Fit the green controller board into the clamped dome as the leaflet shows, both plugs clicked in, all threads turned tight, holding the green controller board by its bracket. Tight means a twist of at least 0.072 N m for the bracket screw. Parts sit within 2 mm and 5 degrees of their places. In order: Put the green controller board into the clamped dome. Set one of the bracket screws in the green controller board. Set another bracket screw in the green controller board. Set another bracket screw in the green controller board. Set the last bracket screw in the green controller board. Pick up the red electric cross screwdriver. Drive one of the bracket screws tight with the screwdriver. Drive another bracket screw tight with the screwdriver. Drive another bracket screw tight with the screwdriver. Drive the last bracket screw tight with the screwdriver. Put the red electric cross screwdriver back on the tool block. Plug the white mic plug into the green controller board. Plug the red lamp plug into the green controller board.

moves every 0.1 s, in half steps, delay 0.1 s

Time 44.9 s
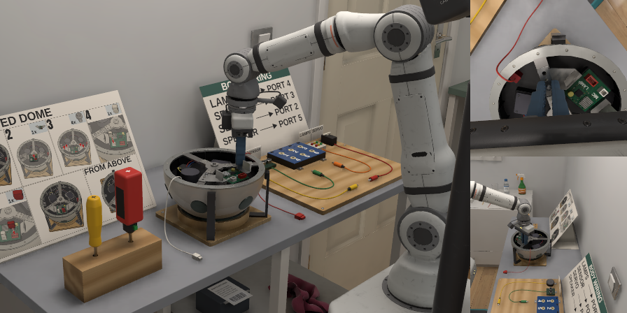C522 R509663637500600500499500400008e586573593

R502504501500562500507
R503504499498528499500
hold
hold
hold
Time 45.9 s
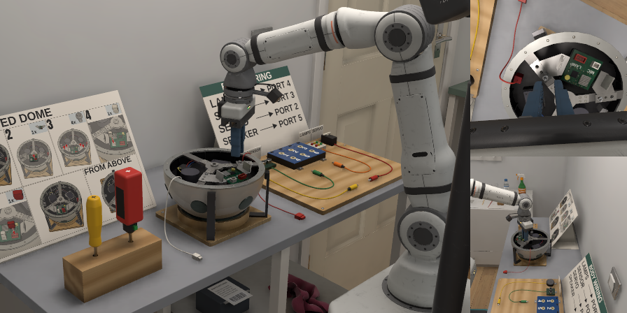C522 R507655636500600500471500404016e586573592

R427500458499428497500
R422502455498424499500
R422502452498424499500
R421504454499426502500
R419504453499426502500
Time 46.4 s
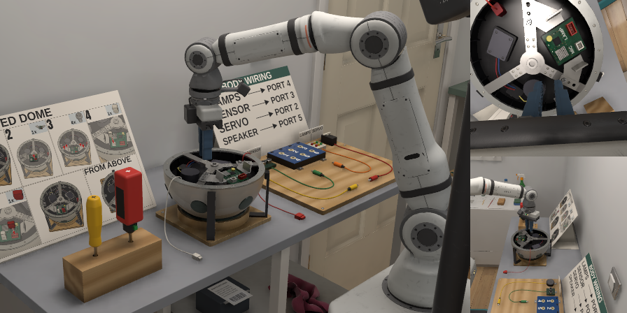C522 R487655624502600500536499407016e574577593

R419502453499426502500
R416504453501426503500
R416504453500426504500
R419506453500426504500
R423510453500426504500
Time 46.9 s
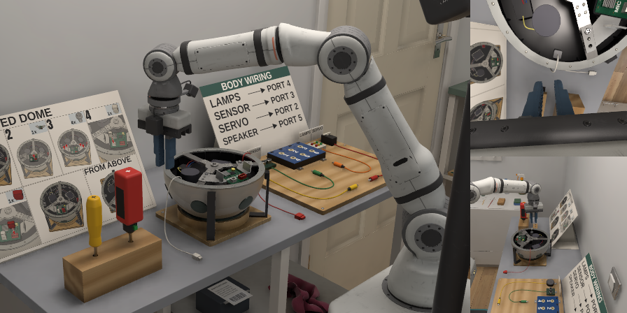C522 R465656612500600500587500451016e558584591

R427516451501426503500
R428522449501428503500
R428534444500428500500
R431542441500428500500
R433550440500428500500
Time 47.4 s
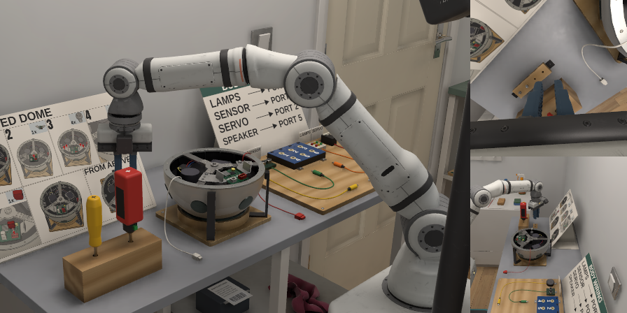C522 R448661599499600500600501510016e541596588

R439554442500428500500
R450560448500434500500
R461564457500446500500
R479574469500468500500
R497580482
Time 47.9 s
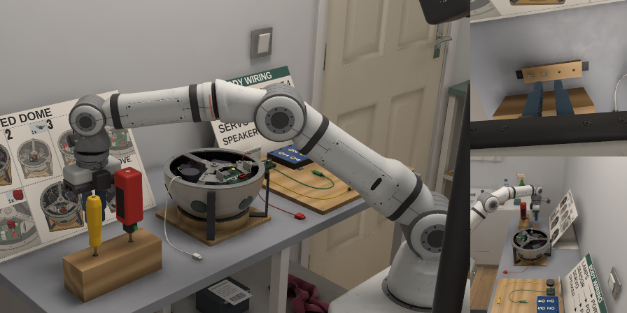C522 R433678584500600500574500567016e527611582

R504556490
R502526497
hold
hold
hold
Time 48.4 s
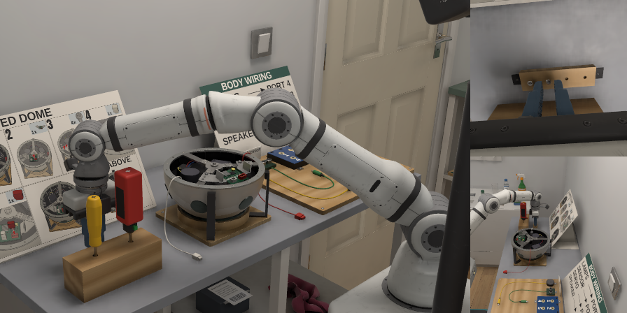C522 R433688582500600500573500569016e525614581

hold
R500512500
R500522500
R501522498
R501512498
R500508500
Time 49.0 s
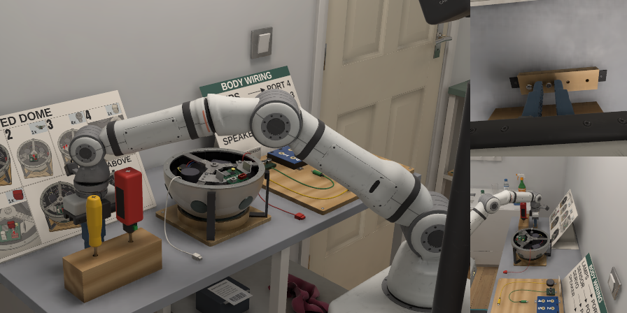C522 R433692582500600500573501569016e525614581

R500508500
R502506501
hold
hold
R500500500500500500484
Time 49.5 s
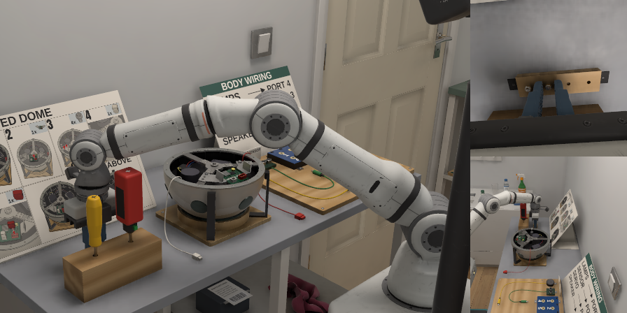C522 R433693582500600500573501569016e524614581

hold
hold
hold
hold
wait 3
R500486500
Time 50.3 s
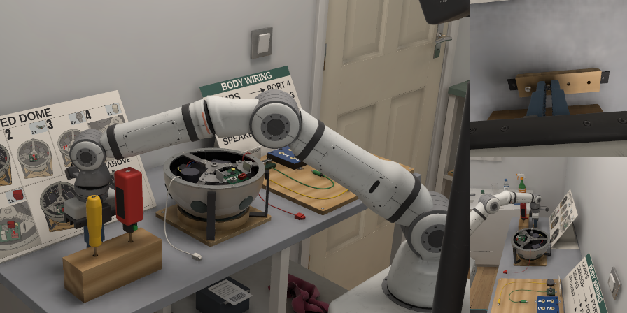C522 R433693582500600500573501569008e524614581

R500466500
R499438506
R500418512500502500500
R512410522500506500500
R531412530500512500500
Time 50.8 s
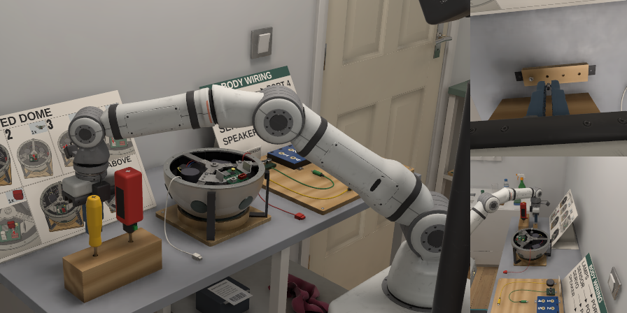C522 R433679584499600500573501568008e526612581

R543414538500516500500
R548418541500516500500
R552424541500516500500
R560430544499516497500
R570442543499518497500
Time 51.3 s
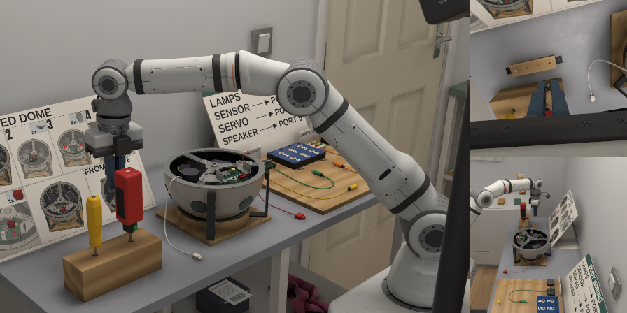C522 R445658594499600500582501557008e537599585

R579456544500518500500
R588472540500518500500
R593486540501518498500
R594496539501516498500
R595498537500516500500
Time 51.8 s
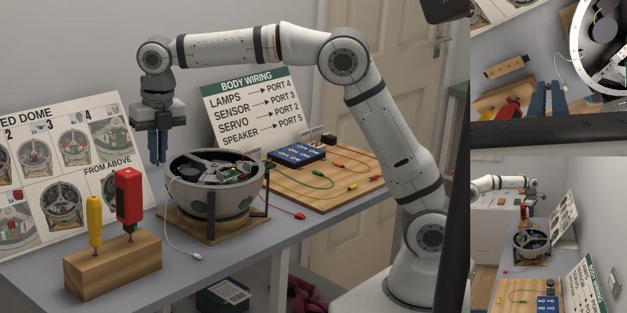C522 R467650606499600500590501543008e557584589

R597500536500516500500
R590506534501516498500
R561526526501510498500
R529544513
R510540504
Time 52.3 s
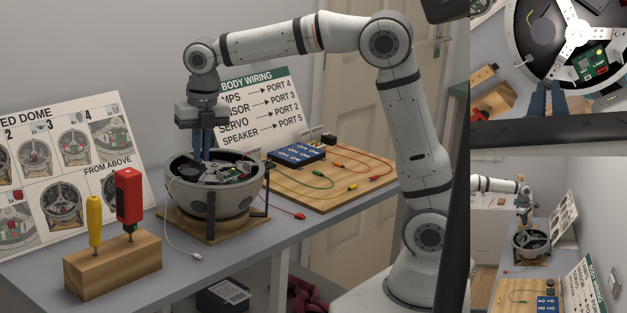C522 R488653614499600500595501531008e576575589

R503522499
R500508500
R500506500
hold
hold
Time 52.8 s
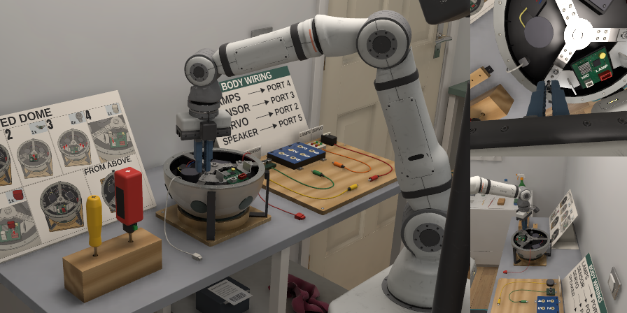C522 R488658614499600500595501532008e576575589

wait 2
R501504498
R501508498
R501508498
R500508500
R500508500
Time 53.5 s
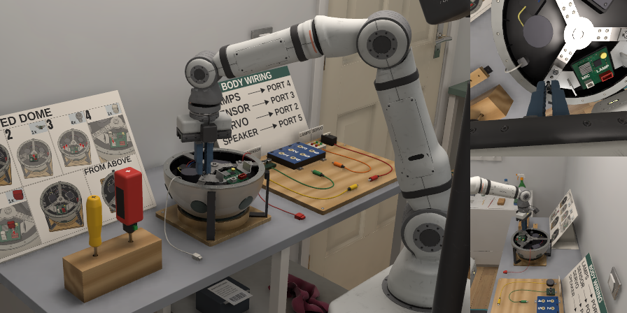C522 R489659614499600500595501532008e576575589

R500510500
R500510500
R500510500
R500508500
R500508500
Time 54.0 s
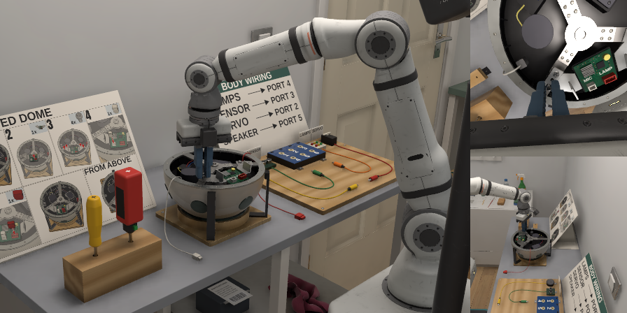C522 R489662614499600500595501532008e575576589

hold
hold
R500506500498546499500
R500506500498590499500
R500506500500608500500
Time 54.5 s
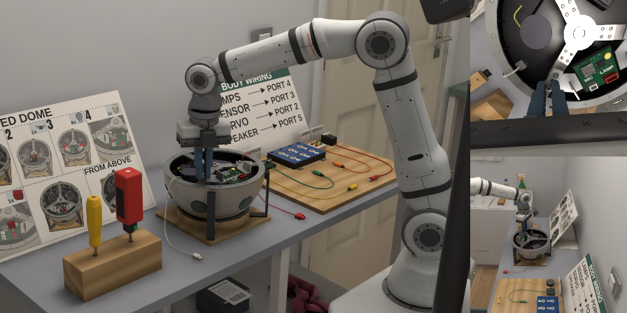C522 R489662614499600500598501520008e575576589

R500506500500602500510
R500502500500566500508
hold
R500502500500504500500
hold
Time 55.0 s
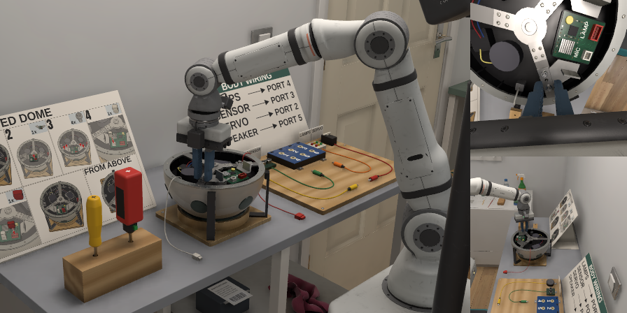C522 R489663614499600500589501453015e574576589

hold
hold
R488464497500494500500
R470436491500486500500
R440452480500472500500
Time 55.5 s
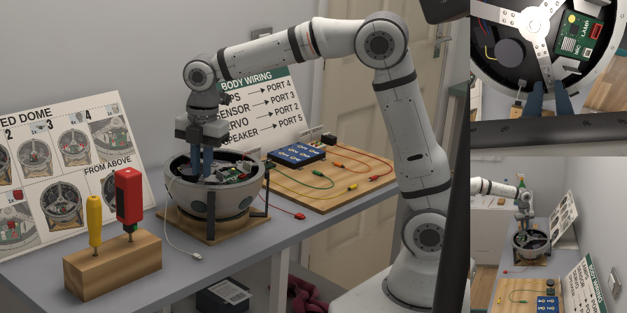C522 R487658614499600500590501456016e574576589

R413488473500460500500
R397506470500454500500
R398506468500454500500
R399504466500454500500
R399506466499454502500
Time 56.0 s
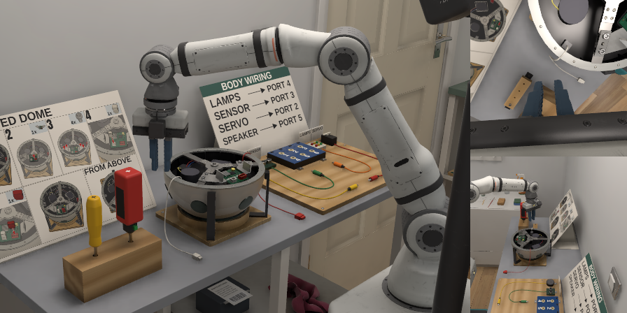C522 R463655606500600500600500492016e557584589

R399508466499452502500
R403512464499450502500
R410526456500450500500
R419540448500452500500
R433554440501454503500
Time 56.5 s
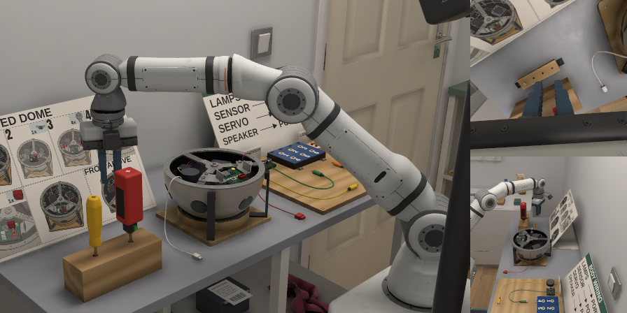C522 R438659595500600500593500536016e533604587

R444564438501454503500
R457572441499458502500
R466580444500464500500
R488584458500478500500
R506580471
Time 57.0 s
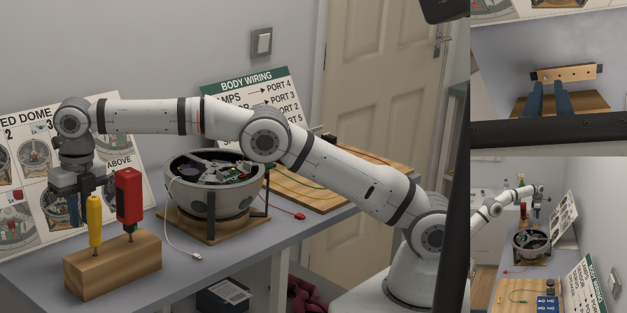C522 R426678580500600500574500568016e520622580

R511554486
R506526494
hold
R500502500
R500500500
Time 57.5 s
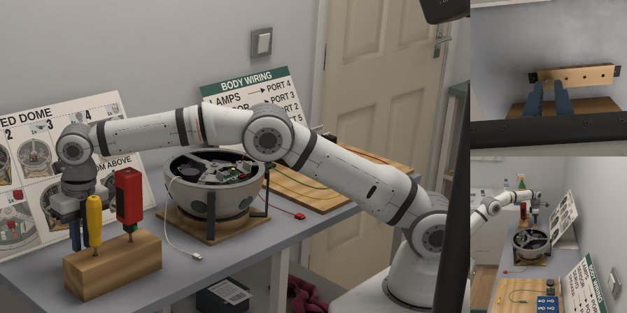C522 R428688577499600500573501568016e521620578

hold
R500500500
R500512500
R500522500
R501520498
R500512500
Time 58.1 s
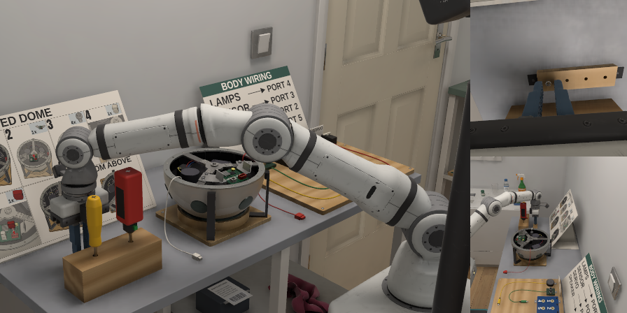C522 R428691577500600500573501568016e520621578

R500508500
R500508500
hold
R500502500
R500500500499500502484
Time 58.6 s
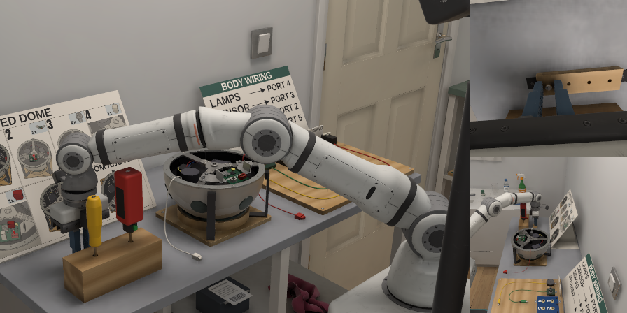C522 R428693577500600500573501568016e520622578

hold
hold
hold
hold
hold
R500484500
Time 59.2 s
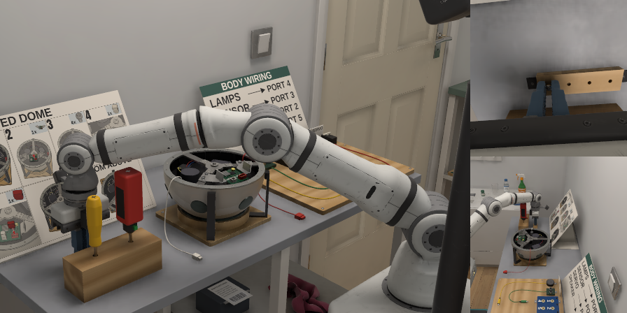C522 R428693577499600499573501568008e520621578

R499466502
R495436511
R497416524501502498500
R515412540501516498500
R538422554500530500500
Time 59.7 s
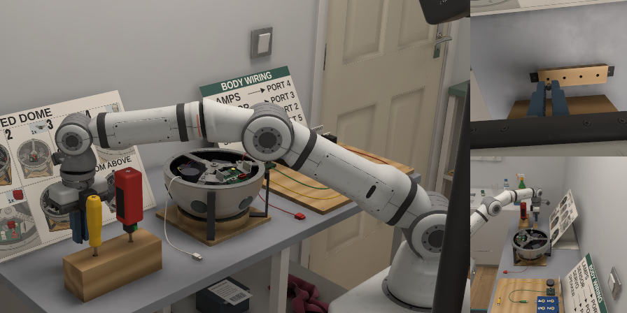C522 R427681580499600499573501568008e521621580

R553426563500538500500
R556430565500540500500
R556434565500540500500
R559436564500538500500
R566442564499536497500
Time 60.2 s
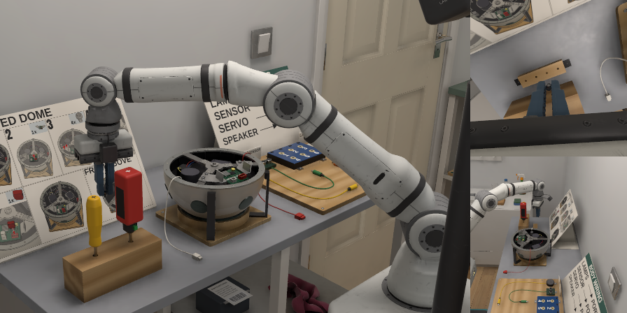C522 R439662596498600499591502541008e533604587

R573450561499538497500
R581462559501540498500
R588472556500542500500
R592484552500542500500
R597494548501542498500
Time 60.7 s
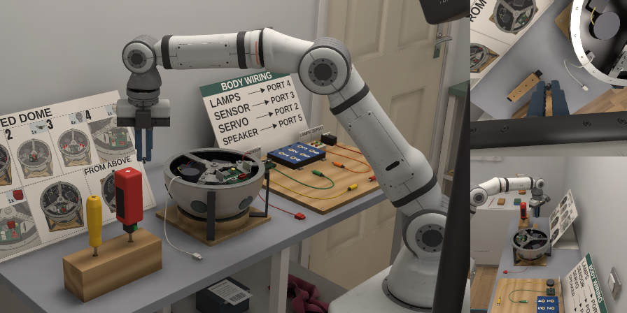C522 R459650612499600499600501506008e551589592

R598498546501540498500
R597500545501538498500
R597500545500538500500
R598500543500538500500
R599498544499538497500
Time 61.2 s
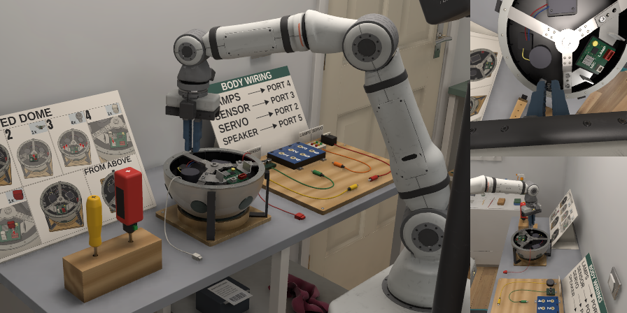C522 R485650624499600500595501469008e572577593

R598500546499538497500
R597500545501538498500
R593504543501538498500
R566526531501526498500
R534546516500512500500
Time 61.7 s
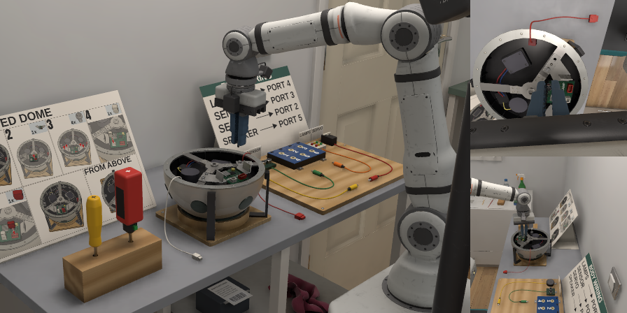C522 R511650636499600500578501438008e590572590

R510540506500504500500
R502520501
R500508500
R500506500
hold
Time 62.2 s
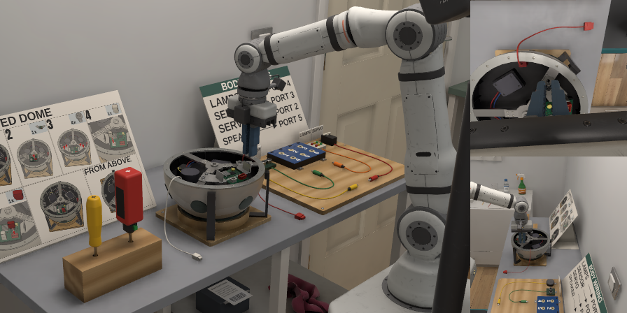C522 R515658639499600500574501433008e591572590

hold
hold
R500504500
R499508502
R499510502
R500508500
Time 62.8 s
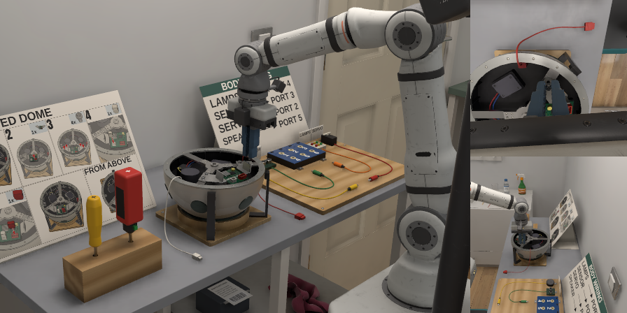C522 R515659639499600500575501433008e590572591

R500508500
R500508500
R500508500
R500508500
R500508500
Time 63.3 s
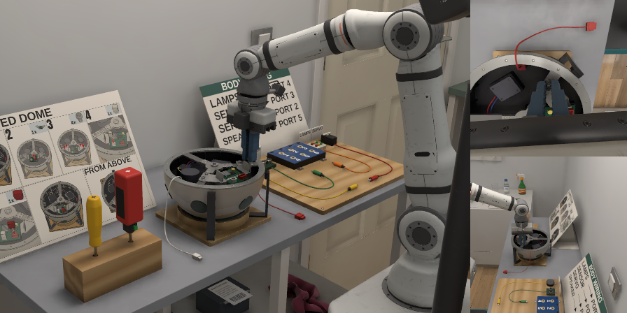C522 R515661639499600500575501433008e590572591

R500508500
hold
hold
R502506501499544497500
R502506501499590497500
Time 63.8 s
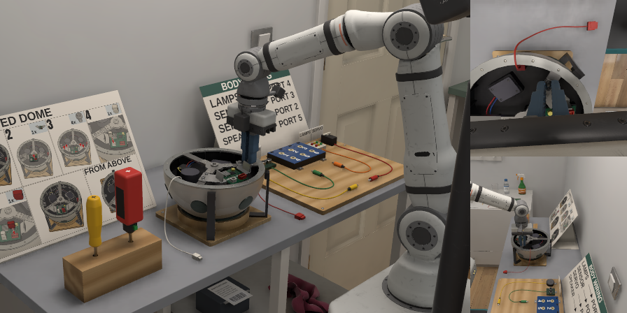C522 R515662639498600500575501433008e590572591

R500506500501608498500
R500502500501602498500
R499502502500566500500
hold
R501502503500504500500
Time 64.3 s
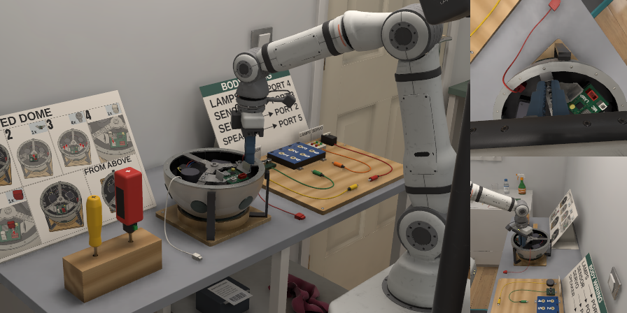C522 R515663639500600500505500400008e589572592

hold
R501502503500506500500
R501502503500544500500
R501502503500576500510
R499502502500560500508
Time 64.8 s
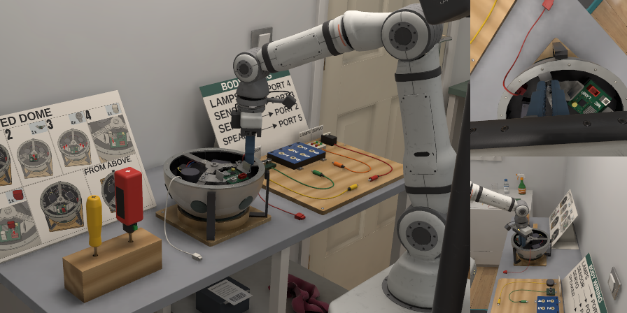C522 R515663639500600499490499400008e589572592

R498502503502526501500
hold
hold
hold
R496486500
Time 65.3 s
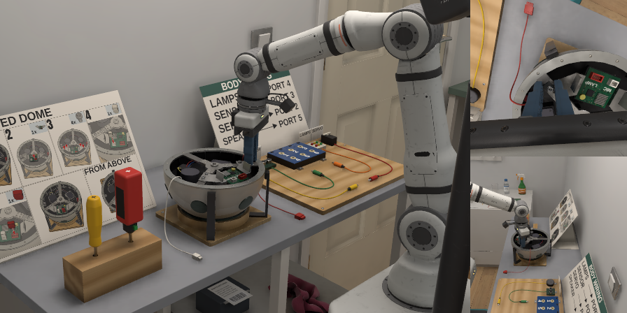C522 R516663639500600500464500407016e589572592

R496466500500498500500
R491438492500492500500
R483424482500482500500
R465438465500458500500
R450460448500434500500
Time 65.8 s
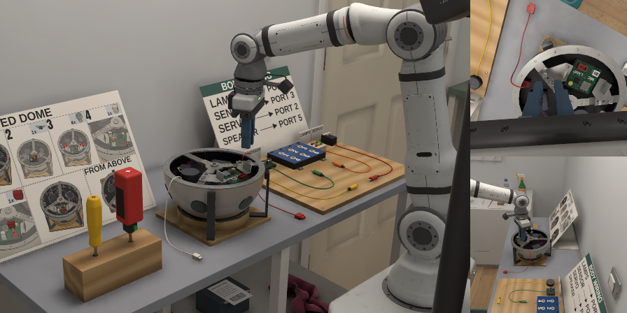C522 R513652637500600500470500405016e591572590

R440472437499422502500
R438472434499420502500
R438470434500420500500
R438472434500420500500
R438472434500422500500
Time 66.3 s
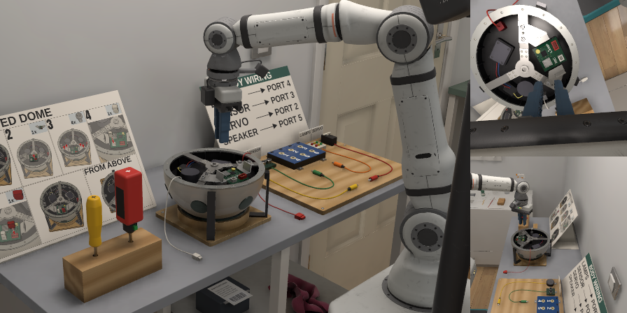C522 R498642621500600500536500407016e585573588

R439472435499422502500
R439472435499422502500
R441474436500422500503
R443478439500422500500
R443484439499422502517
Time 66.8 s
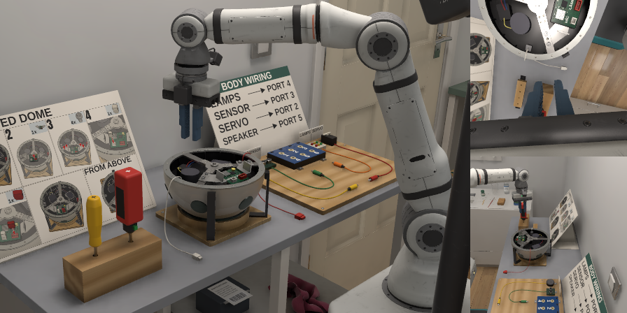C522 R481635602500600501592501461016e574576586

R438488434497422501500
R430492427500422500524
R428498426500422500500
R433500429500422500522
R439502435499426502500
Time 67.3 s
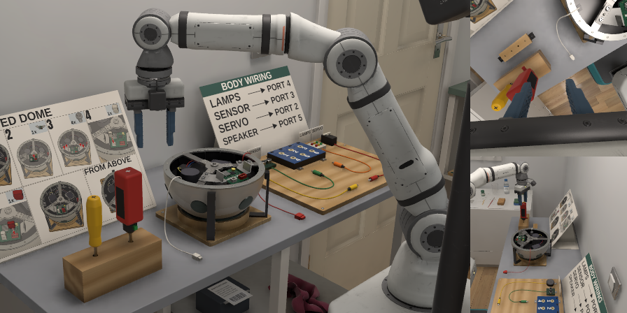C522 R463632583500600500595500532053e558583581

R445504440499432502500
R464502459499454502500
R484500481500478500500
R496498495
hold
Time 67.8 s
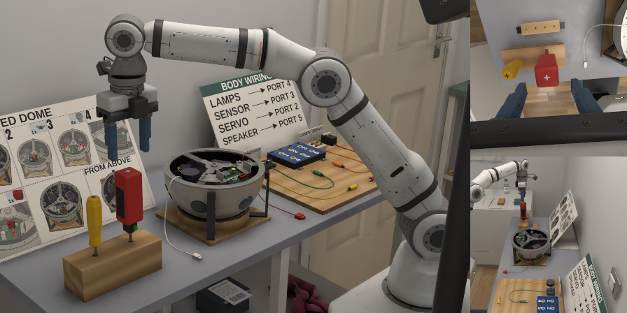C522 R454633573499600500573501568064e546591577

hold
hold
hold
hold
R498516499
R499534497498498499500
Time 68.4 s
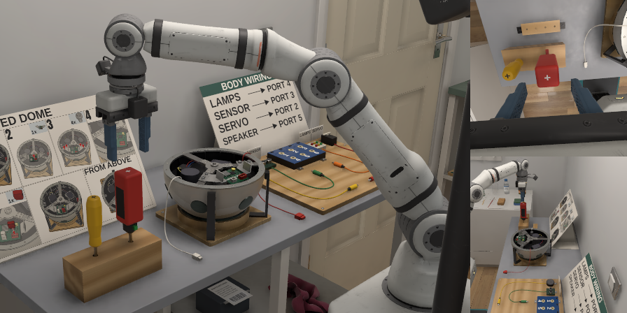C522 R453633573499600500573501568064e545592577

R499546497
R501552498
R500560500
R498566499
R500566500
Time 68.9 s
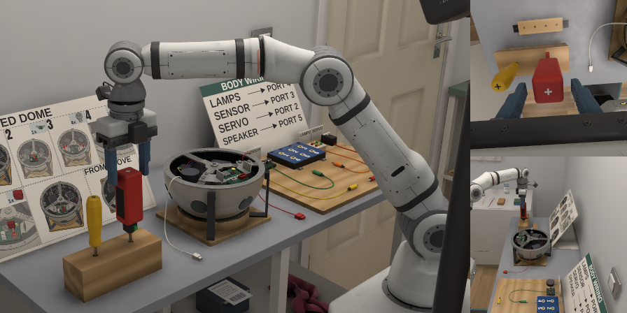C522 R453647572500600499573501569064e546591577

R501560498
R501544498
R500528500
R500514500
hold
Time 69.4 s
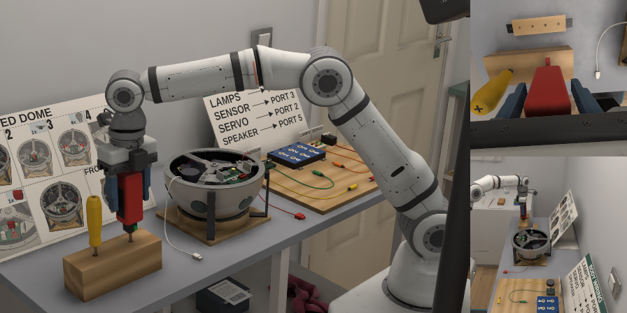C522 R453659572500600499573501569064e546591577

hold
R500498500500498500460
R500498500500498500460
R500500500500500500460
R500500500500500500460
R500500500500500500460
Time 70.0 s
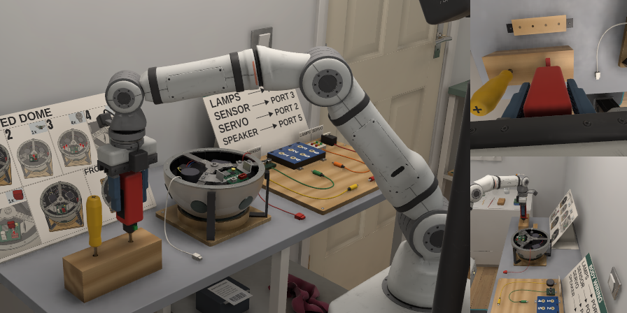C522 R453659572500600499572501569048e546591577

R500500500500500500490
R500500500500500500490
R500500500500500500490
hold
hold
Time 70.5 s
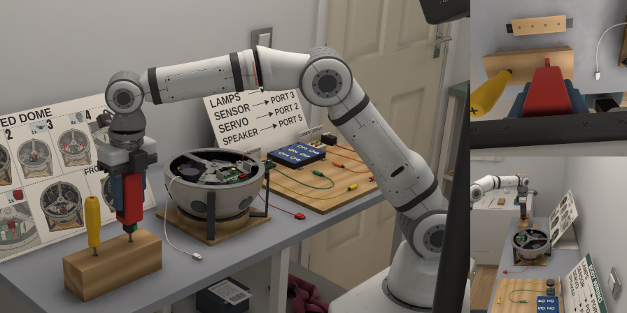C522 R453660572500600499572501569042e546591577

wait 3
R500480500
R500460500
R502432501
R502416501
R503406502
